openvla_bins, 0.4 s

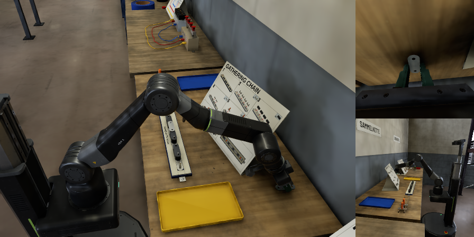R 393 241 966, 51 65 57, -11 -60 79, 23. Base. Camera 793, 0 -79 -61

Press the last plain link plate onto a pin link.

116 93 104 126 120 120 0 128 128 128
